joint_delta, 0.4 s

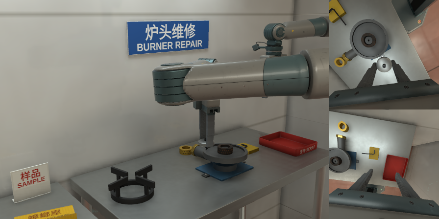R joints 105 35 -99 107 -79 86 -110, 578 -158 254, 0 -1 -100, 0 -100 1, 84. L joints 84 50 -87 115 -95 89 131, 546 260 144, 0 0 -100, -92 40 0, 55. Torso joints 726. Base. Camera -298 1096 559, 77 -59 -24, -61 -79 -2

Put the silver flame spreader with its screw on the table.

R465354498456480462601500 L457610486477466451302490 B500500500
